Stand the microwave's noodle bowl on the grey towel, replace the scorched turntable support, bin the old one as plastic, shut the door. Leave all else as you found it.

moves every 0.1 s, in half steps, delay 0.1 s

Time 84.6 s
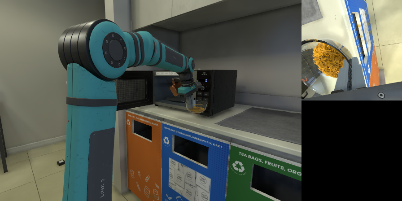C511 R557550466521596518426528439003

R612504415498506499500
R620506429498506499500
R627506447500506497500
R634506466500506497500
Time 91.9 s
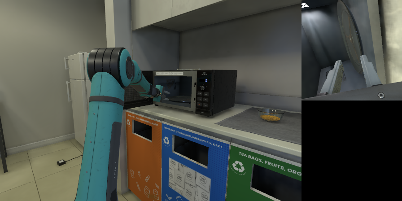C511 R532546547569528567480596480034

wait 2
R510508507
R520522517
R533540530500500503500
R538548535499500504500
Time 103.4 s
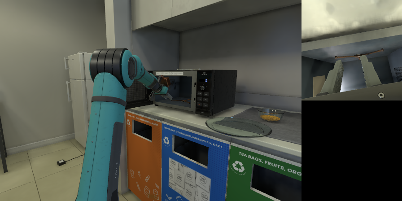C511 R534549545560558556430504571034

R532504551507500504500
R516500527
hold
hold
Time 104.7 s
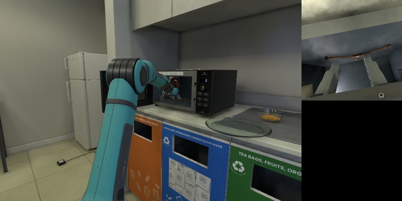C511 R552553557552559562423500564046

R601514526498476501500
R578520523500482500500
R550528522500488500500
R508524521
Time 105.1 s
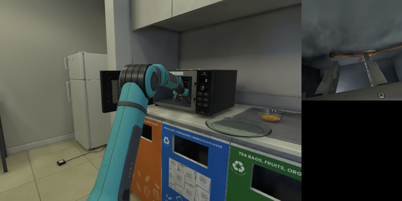C511 R569556562542560568415500553046

R477516521
R455506522
R447500524
R452500524
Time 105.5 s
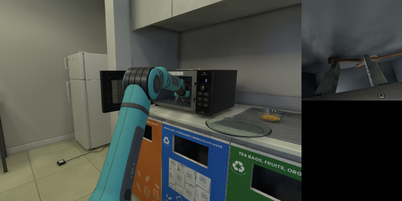C511 R568559565541560569414500551046

R461498521
R475498513
hold
hold
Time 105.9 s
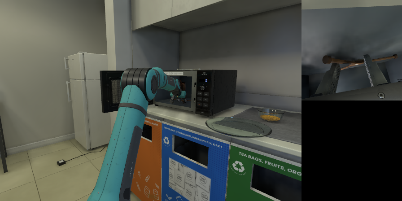C511 R562560569541560568414500551046

hold
hold
R499496498500500500460
R499496498500500500460
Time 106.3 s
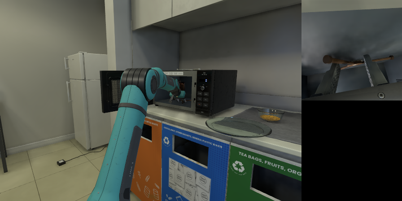C511 R561560570541560569414500551046

R499496498500500500464
hold
hold
hold
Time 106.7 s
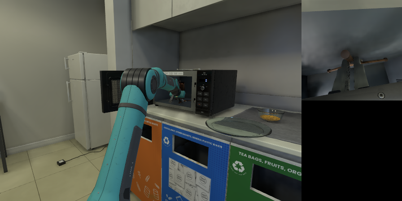C511 R561560570541560568414500551009

hold
R500492500
R500486500
R500482500
R499476498
R499476498
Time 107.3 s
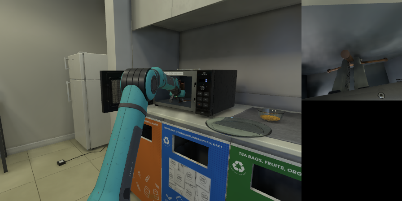C511 R561559570541561568414500551009

R494474490
R484472472
R472476454498500501500
R464480435497500502500
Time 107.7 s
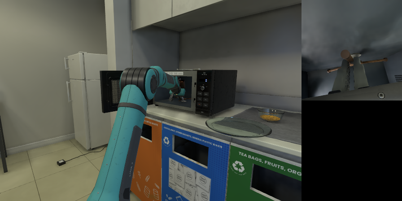C511 R560555569541561568414500551009

R463490434
R469496444497500502500
R478498462497500502500
hold
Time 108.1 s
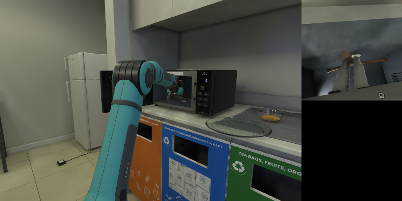C511 R554553559540562568414500551009

hold
hold
hold
hold
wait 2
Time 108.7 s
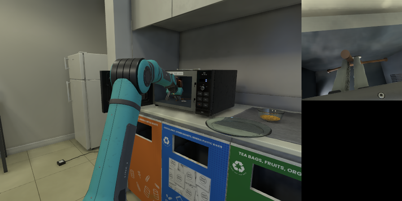C511 R553553556540563567414500551009

hold
R499496498
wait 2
R489496481502502499500
R478494462502506499500
R458492434503510498500
R445492414503514498500
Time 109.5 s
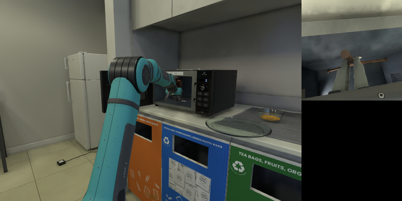C511 R551553553541562567415500553009

R434494400505516497500
R427494390505518497500
R426494386505518497500
R424494382505520496500
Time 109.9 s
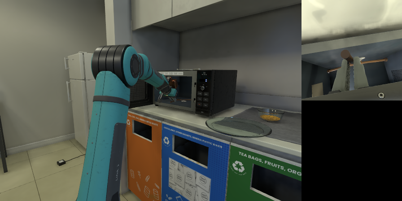C511 R540552537548560564420500560009

R427496382505520496500
R432504382503520497500
R460532399500518500500
R491566419496518504500
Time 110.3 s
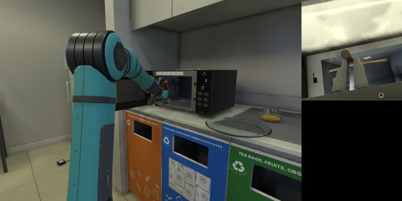C511 R528552518556557560427500569009

R512584449494514506500
R520584472494510506500
R514564485
R507546493
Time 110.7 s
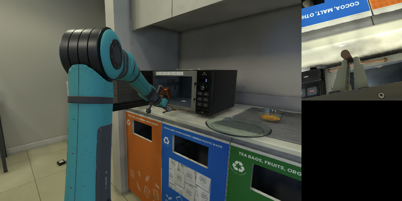C511 R530565509559560554433500574009

R501526496
hold
hold
hold
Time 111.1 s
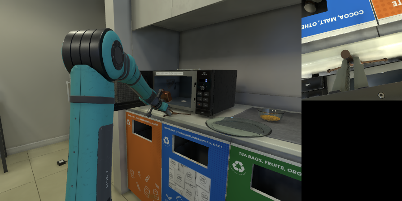C511 R530570509559560554433500574009

R500496497500500500525
hold
hold
hold
R499496499
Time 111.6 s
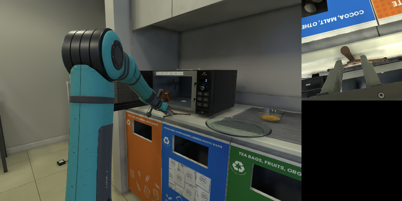C511 R530570509559560554433500574034

R491482492
R484462482
R477432474500498500500
R479406473499494501500
R493382483499486501500
